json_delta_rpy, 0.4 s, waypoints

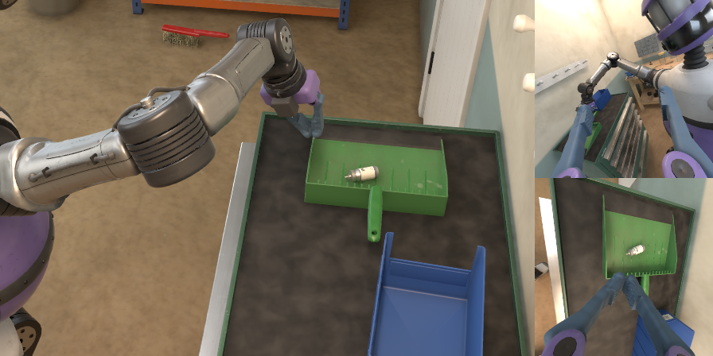R 536 -376 152, 40 -12 -91, 50 -80 33, 0. L 363 112 409, -40 -92 -7, -91 40 -13, 100. Camera -243 -1206 1106, 46 56 -69, 78 -62 2

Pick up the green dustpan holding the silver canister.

{"right": {"position": {"x": 8.0, "y": 10.9, "z": -25.8}, "rotation": {"roll": 0.0, "pitch": 0.0, "yaw": 3.3}, "grip": 0.26}, "left": {"position": {"x": -0.6, "y": -0.1, "z": 0.2}}}
